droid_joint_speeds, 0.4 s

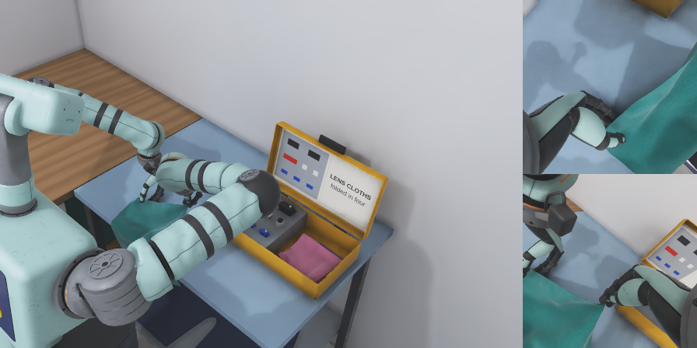R joints 105 37 -98 109 77 -71 131, 473 31 908, -12 20 -97, 99 3 -11, 0, tips 10 47 102, 17 38 104, 2 42 105. L joints 82 57 -88 95 113 -80 77, 460 180 825, -64 -4 -77, -77 4 64, 26, tips 12 -20 105, 17 -59 105, 3 -59 105. Torso joints 225. Base. Camera -219 -754 1910, 60 47 -65, 65 -76 6

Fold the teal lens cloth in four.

[0.00, 0.00, 0.00, 0.00, 0.00, 0.00, 0.00, 1.00, 0.000, 0.000, 0.000, 0.000, 0.000, 0.000, 0.000, 0.000, 0.000, -0.01, 0.07, -0.02, 0.17, -0.06, 0.03, 0.10, 0.67, 0.000, 0.000, 0.000, 0.000, 0.000, 0.000, 0.000, 0.000, 0.000, 0.000, 0.000, 0.000, 0.000]
